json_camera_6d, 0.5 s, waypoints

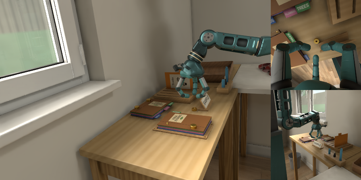R 246 30 885, 12 95 28, 99 -15 7, 33, tips 0 -25 137, 22 12 136, -21 12 137. Base. Camera 374, -12 -95 -28
{"arm": {"position": [0.246, 0.030, 0.885], "rotation": [-0.109, -0.265, 0.958, 0.987, -0.147, 0.072], "gripper": 0.033, "thumb": [0.000, -0.025, 0.137], "index": [0.022, 0.012, 0.136], "middle": [-0.021, 0.012, 0.137]}, "base": [0.000, 0.000, 0.000]}

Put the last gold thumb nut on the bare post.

{"arm": {"position": [0.257, 0.091, 0.904], "rotation": [-0.122, -0.268, 0.956, 0.984, -0.156, 0.082], "gripper": 0.033, "thumb": [0.000, -0.024, 0.137], "index": [0.022, 0.012, 0.136], "middle": [-0.020, 0.012, 0.137]}, "base": [0.000, 0.000, 0.000]}
